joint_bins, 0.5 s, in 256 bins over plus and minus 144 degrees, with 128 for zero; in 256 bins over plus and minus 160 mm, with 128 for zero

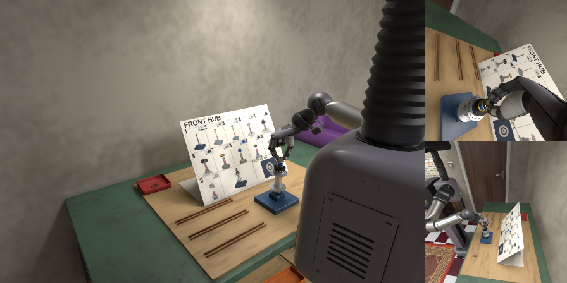R joints 144 113 49 116 -91 -72 -19, 394 -359 185, -1 0 -100, 89 46 -1, 8, tips 11 28 104, 19 47 105, 5 50 105, -8 35 47. Torso joints 843. Base. Camera -14 341 549, 67 -65 -37, -70 -72 -1

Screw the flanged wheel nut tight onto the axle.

127 119 121 139 100 113 196 0 128 128 128 128 128 128 128 128 128 128 128 128 129 128 128 128
